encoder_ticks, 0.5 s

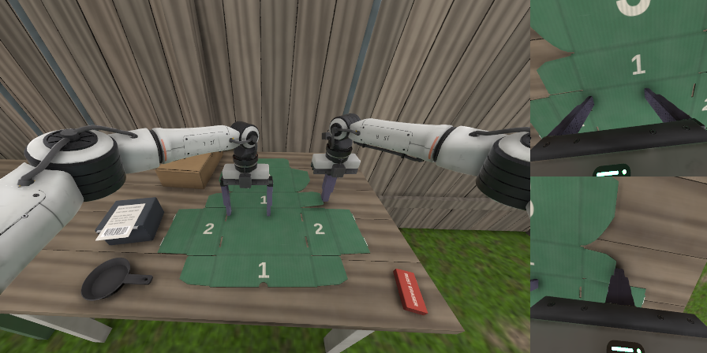R joints 96 22 -109 57 -77 79 -148, 601 -203 25, 0 -1 -100, 1 -100 1, 0. L joints 93 8 -106 56 -73 84 -133, 540 62 16, -13 0 -99, 1 -100 0, 120. Torso joints 289. Base. Camera 153 1 471, 78 1 -62, 2 -100 0
3135,2301,809,2693,1176,2951,359,0,3109,2138,840,2689,1220,3004,530,120,289,0,0,2048

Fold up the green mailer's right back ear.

3108,2381,903,2696,1281,2925,286,0,3093,2132,835,2675,1218,2994,520,120,288,0,0,2048
